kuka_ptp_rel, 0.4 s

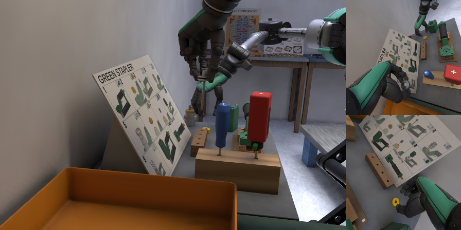R joints 102 61 -104 116 -125 57 -121, 533 -184 875, -1 0 -100, 99 15 -1, 33, tips 15 23 125, 21 70 125, 4 71 126, -13 71 122, -28 73 109. L joints -62 145 80 52 127 -78 -56, 643 210 1069, 4 9 -100, -32 95 7, 23, tips 15 -23 124, 24 -60 126, 6 -62 125, -11 -43 56, -22 -42 51. Torso joints 215. Base. Camera 805 917 1186, -13 -95 -27, -99 13 2

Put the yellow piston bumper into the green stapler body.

R: PTP_REL {A1 -0.71, A2 -0.15, A3 -0.25, A4 -0.34, A5 -0.83, A6 -0.60, A7 0.33}
R: GRIP(33.9)
R: SET_thumb({thumb_x 0.1, thumb_y -2.0, thumb_z 0.0})
R: SET_index({index_x 0.0, index_y 2.8, index_z 0.0})
R: SET_middle({middle_x 0.0, middle_y 2.1, middle_z 0.1})
R: SET_ring({ring_x 0.0, ring_y 3.0, ring_z 0.0})
R: SET_little({little_x 0.5, little_y 2.9, little_z 0.0})
L: GRIP(7.7)
